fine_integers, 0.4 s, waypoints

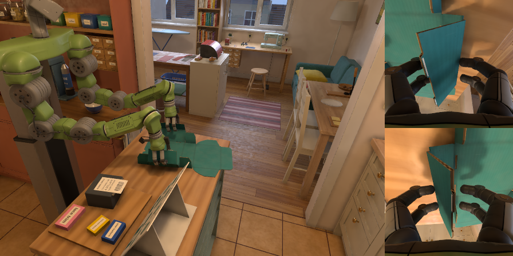R 606 -92 67, 18 15 -97, -6 99 14, 43, tips 19 -32 131, 18 28 131, -18 28 131, -18 -29 130. L 591 183 68, 19 -12 -97, -5 99 -13, 39, tips 19 24 128, 18 -30 130, -18 -30 131, -18 30 130. Base. Camera 883 -1008 808, -13 85 -51, 98 17 3
60602,-9246,6693,-722,29497,2104,4318,1885,-3159,13056,1842,2760,13055,-1842,2758,13051,-1842,-2875,13030,59063,18263,6832,-993,29450,-1922,3855,1878,2445,12846,1842,-3010,13045,-1842,-3001,13072,-1842,3044,13024,0,0,0

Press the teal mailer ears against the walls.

60827,-13106,10629,-689,29463,2154,4484,1884,-2956,13061,1842,3046,13054,-1842,3045,13050,-1842,-3061,13039,58849,22141,10666,-1052,29387,-1973,4380,1863,2988,13058,1842,-2998,13073,-1842,-2993,13086,-1842,3079,13033,1,15,2
